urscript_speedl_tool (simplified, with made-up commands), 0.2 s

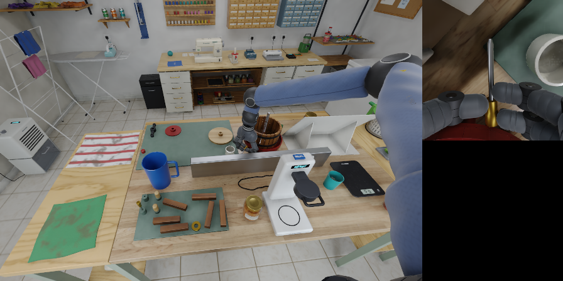R 193 755 720, 3 100 9, -76 -3 65, 5, tips 0 -16 158, 15 8 160, -15 15 160. Base. Head -9 43. Camera 810, 0 69 73, 100 0 0

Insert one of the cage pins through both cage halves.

speedl(in_tool([-0.002, 0.045, -0.150, -0.02, 0.00, -0.05]), a=5)
rq_move(252)
set_thumb([0.000, 0.000, 0.000])
set_index([0.000, 0.000, 0.000])
set_middle([0.000, 0.000, 0.000])
set_base([0.000, 0.000, 0.00])
set_head([0.00, 0.00])
